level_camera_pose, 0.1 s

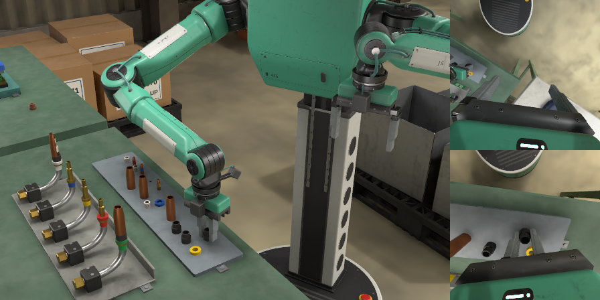R -51 863 1170, 0 100 0, 78 -1 -63, 24. L 287 553 1085, 0 100 0, 85 0 -52, 110. Base. Camera 884, 0 47 88, 100 1 0
R487716543500600500578499437024 L572638521500600500585500448110 B500500500

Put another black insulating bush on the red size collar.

R485709542500600499578499437000
